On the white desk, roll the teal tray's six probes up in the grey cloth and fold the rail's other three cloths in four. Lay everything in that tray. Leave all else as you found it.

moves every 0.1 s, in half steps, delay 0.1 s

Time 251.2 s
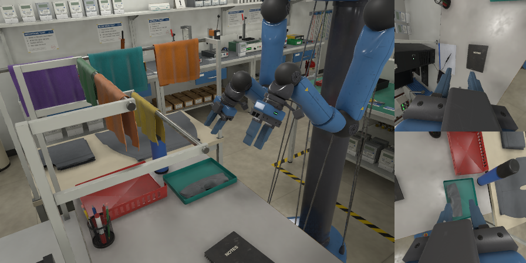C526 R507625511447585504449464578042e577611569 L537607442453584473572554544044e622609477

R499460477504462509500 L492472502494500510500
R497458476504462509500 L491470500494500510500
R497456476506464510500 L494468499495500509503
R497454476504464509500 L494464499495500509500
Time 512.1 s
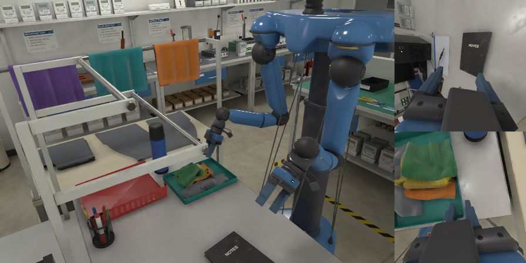C526 R502694572460588476448500585024e602657602 L548660431440571463560571537080e629661503

Re490544498 L500540500e500540500
Re488544497 L500540500e500540500
Re486544498 L500536500e498540499
Re484544497 L500534500e497540496
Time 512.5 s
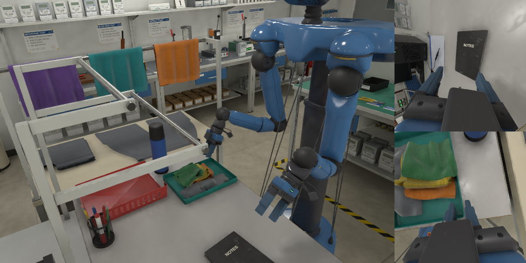C526 R502694572460588476448500586024e600667601 L548670431440571463560571537080e630670503

Re484544497 L500530500e495540496
R500500500e484540497 L500528500e497536496
Re486532498 L500524500e499528497
Re490524498 L500518500e500520500
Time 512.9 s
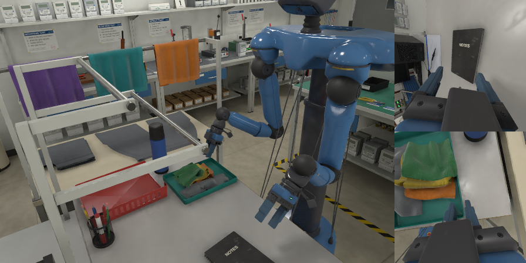C526 R502694572460588476448500585024e596676601 L548677431440571463560571537080e629679502

R500502500e492516498 L500514500e500516500
Re496512498 L500510500e500510500
L500506500e500506500
hold
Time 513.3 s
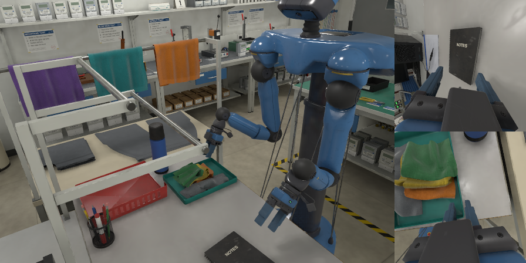C526 R502694572460588476448500585024e595680600 L548680431440571463560571537080e629682502

hold
hold
R500504500
R499508502
R499510502
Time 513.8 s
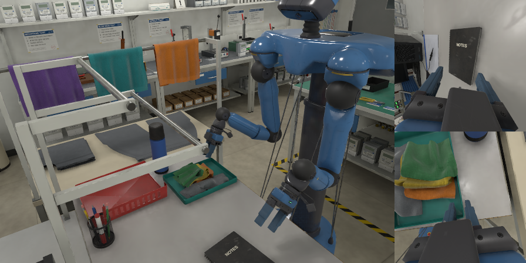C526 R502694572460588476448500585024e594680600 L548680431440571463560571537080e629682502

R499510502
R498512499
R498512499
R499512502
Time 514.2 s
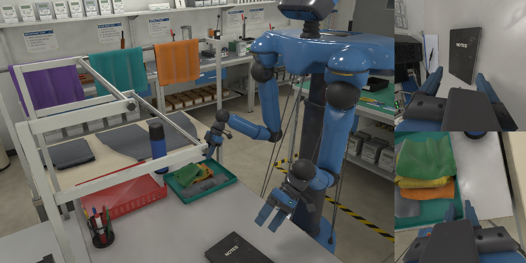C526 R502696572460588476448500585024e595680600 L548680431440571463560571537080e629682502

R499510502
R498510499
R500512500500502500497
R499512502
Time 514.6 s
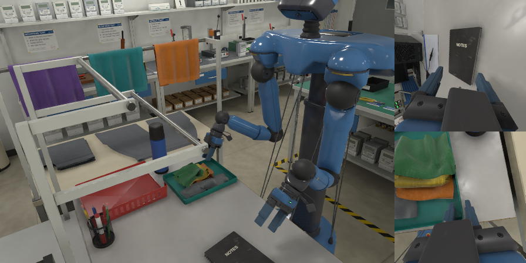C526 R501699572460588476448500585024e596680600 L548680431440571463560571537080e629682502

R499510502
R500510500
R500512500
R497512501
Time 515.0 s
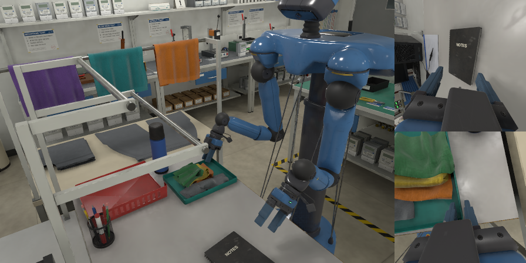C526 R501701572460588476449500586021e598680601 L548680431440571463560571537080e629682502

R497508501
hold
hold
hold
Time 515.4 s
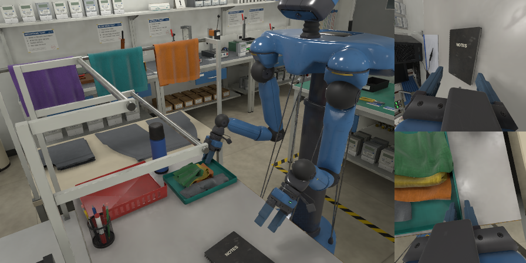C526 R501703572460588476449500586021e598679601 L548680431440571463560571537080e629682502

R500500500500500500479
hold
hold
hold
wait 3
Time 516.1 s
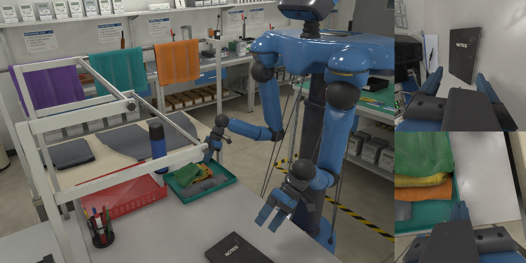C526 R501703572460588476449500586003e598679601 L548680431440571463560571537080e629682502

hold
hold
R507500490
R512500479
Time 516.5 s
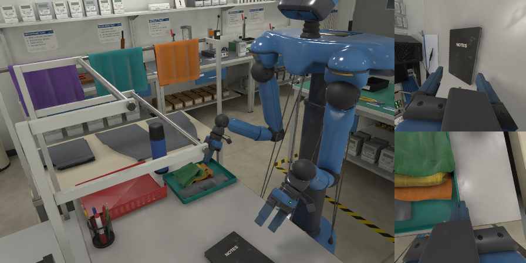C526 R501703572460588476449500586003e598679601 L548680431440571463560571537080e629682502

R517500475
R516498475
R517498473
R515498474499496502500
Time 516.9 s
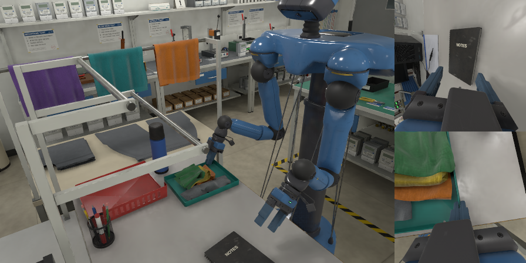C526 R504703567460589477450500587003e599679604 L548680431440571463560571537080e629682502

R517498475
R517498475
R515498474
R514498476
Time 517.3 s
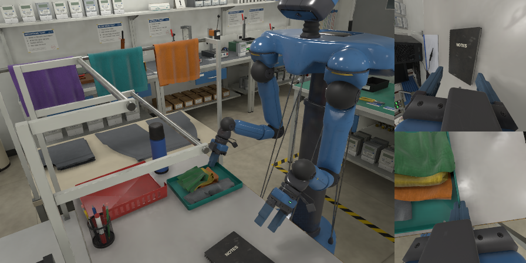C526 R508703562460588476449500586003e600678607 L548680431440571463560571537080e629682502

R514498476
R516498476
R517500475
R515500474
